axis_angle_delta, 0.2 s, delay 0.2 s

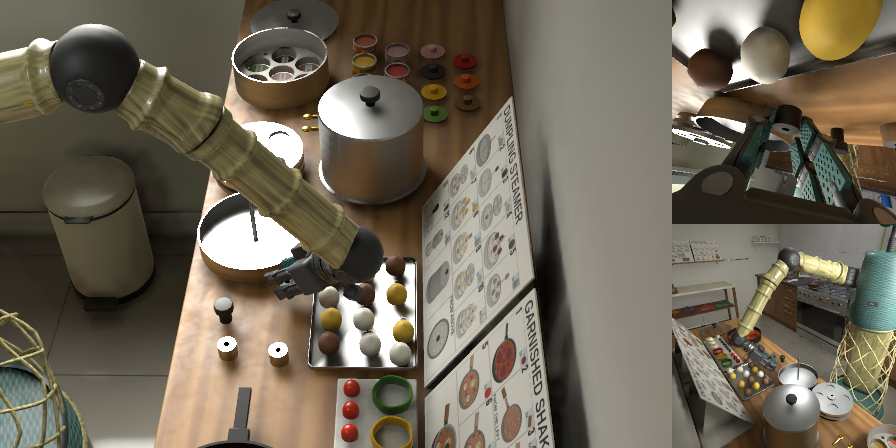R 766 -341 55, -40 59 -70, -82 -57 0, 31. Camera 621 -1546 1348, 14 70 -70, 97 -24 -5

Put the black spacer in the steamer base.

position: -0.1 0.1 0.3; rotation: -0.42 -0.90 -0.08 0.1; gripper: 2.1
